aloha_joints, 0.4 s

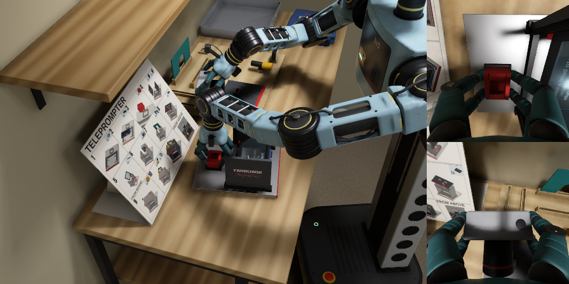R joints 22 39 -30 116 16 -83 138, 553 -243 139, 65 -11 -75, -17 -99 0, 94, tips 19 -54 131, 19 56 132, -19 55 132, -19 -55 132. L joints 73 5 -92 57 -103 78 -138, 536 12 46, 2 0 -100, -98 19 -2, 33, tips 19 24 130, 19 -25 131, -19 -25 131, -19 23 131. Torso joints 704. Base. Camera 521 958 1024, 1 -72 -69, -100 4 -5
[1.280, 0.091, -1.599, 0.995, -1.802, 1.362, -2.402, 0.29, 0.019, 0.024, 0.130, 0.019, -0.025, 0.131, -0.019, -0.025, 0.131, -0.019, 0.023, 0.131, 0.390, 0.673, -0.526, 2.020, 0.274, -1.446, 2.400, 0.84, 0.019, -0.054, 0.131, 0.019, 0.056, 0.132, -0.019, 0.055, 0.132, -0.019, -0.055, 0.132, 0.704, 0.000, 0.000, 0.000]

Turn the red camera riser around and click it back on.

[1.275, 0.087, -1.602, 0.984, -1.802, 1.358, -2.408, 0.16, 0.019, -0.005, 0.116, 0.019, 0.019, 0.104, -0.019, 0.019, 0.105, -0.019, -0.019, 0.105, 0.399, 0.669, -0.526, 2.013, 0.278, -1.450, 2.396, 0.71, 0.020, -0.019, 0.130, 0.018, 0.001, 0.125, -0.020, 0.000, 0.124, -0.020, 0.000, 0.124, 0.703, 0.000, 0.000, 0.000]
